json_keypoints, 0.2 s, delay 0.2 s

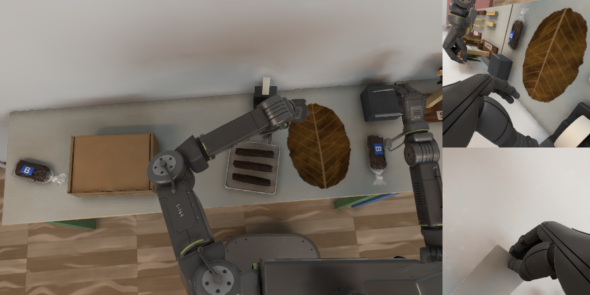R 596 -318 201, 81 6 -58, 58 4 82, 0, tips 13 39 102, 20 45 105, 6 44 106, -9 35 47, -18 35 43. L 542 4 182, 49 15 -86, 7 98 21, 63, tips 13 -1 105, 20 -77 106, 6 -77 106, -8 -33 55, -18 -32 50. Base. Camera 148 195 1231, 26 1 -96, -1 -100 -1
{"right": {"points": [498.1, -325.4, 269.8, 590.0, -318.2, 192.4, 601.6, -317.3, 208.7], "thumb": [12.6, 38.9, 102.4], "index": [19.8, 44.8, 104.8], "middle": [5.8, 44.5, 106.3], "ring": [-8.7, 35.2, 47.1], "little": [-18.4, 35.4, 42.6]}, "left": {"points": [483.8, -14.5, 284.8, 545.2, 44.1, 190.3, 539.6, -36.9, 172.9], "thumb": [12.5, -1.3, 104.6], "index": [19.5, -76.8, 105.8], "middle": [5.7, -77.1, 105.6], "ring": [-8.0, -33.4, 55.5], "little": [-18.3, -32.5, 50.2]}, "base": [0.0, 0.0, 0.000]}

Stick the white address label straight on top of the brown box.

{"right": {"points": [475.5, -223.6, 300.7, 567.3, -212.9, 223.5, 578.7, -211.5, 239.8], "thumb": [17.6, 64.9, 86.4], "index": [15.6, 26.4, 94.7], "middle": [2.7, 23.6, 91.3], "ring": [-8.9, 35.3, 47.0], "little": [-18.1, 35.5, 42.4]}, "left": {"points": [483.7, -13.7, 284.8, 545.1, 45.0, 190.4, 539.5, -36.3, 173.0], "thumb": [12.3, -1.6, 104.6], "index": [19.6, -77.1, 105.8], "middle": [5.6, -77.3, 105.6], "ring": [-8.0, -33.3, 55.5], "little": [-18.1, -32.5, 50.3]}, "base": [-0.1, 0.1, 0.000]}
